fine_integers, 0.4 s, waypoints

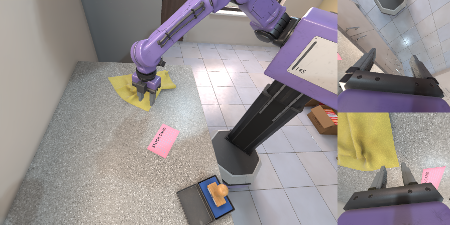R 568 -467 52, 0 0 -100, -29 96 0, 41. L 430 124 263, 0 0 -100, 0 100 0, 94. Camera 876 -148 537, -52 -34 -78, -65 76 10
56840,-46668,5231,-4546,31059,35,4103,42986,12447,26281,-15,31414,-12,9400

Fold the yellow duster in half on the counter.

56851,-46251,1257,-4534,31067,39,4102,42993,12428,26282,-14,31414,-9,9400
